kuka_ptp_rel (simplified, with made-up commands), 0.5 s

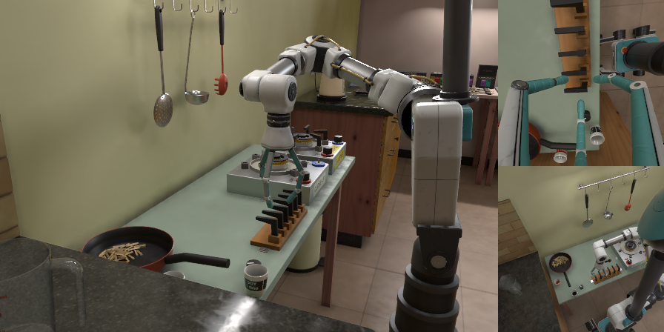R joints 118 34 -107 117 -76 78 118, 406 -41 904, -1 1 -100, -78 63 1, 55, tips 0 -34 199, 29 17 199, -30 17 200. Torso joints 263. Camera 142 1017 1357, 29 -90 -31, -95 -31 1

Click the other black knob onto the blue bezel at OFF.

PTP_REL {A1 -4.63, A2 -18.11, A3 -0.44, A4 -12.18, A5 -1.30, A6 -3.34, A7 8.05}
GRIP(55.0)
SET_torso({t1 -0.9})
